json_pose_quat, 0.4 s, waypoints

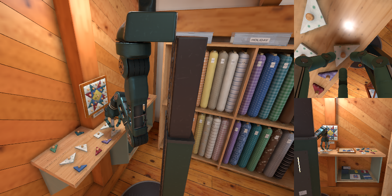R 269 -199 57, 0 0 -100, -97 24 0, 33, tips 0 -25 152, 21 12 152, -22 13 152. Base. Camera -25 555 635, 8 -90 -42, -100 -10 1
{"arm": {"position": [0.269, -0.199, 0.057], "rotation": [0.000, 0.617, -0.787, 0.001], "gripper": 0.033, "thumb": [0.000, -0.025, 0.152], "index": [0.021, 0.012, 0.152], "middle": [-0.022, 0.013, 0.152]}, "base": [0.000, 0.000, 0.000]}

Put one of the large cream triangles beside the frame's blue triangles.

{"arm": {"position": [0.269, -0.197, 0.055], "rotation": [0.000, 0.614, -0.789, 0.001], "gripper": 0.034, "middle": [-0.021, 0.012, 0.152]}, "base": [0.000, 0.000, -0.001]}
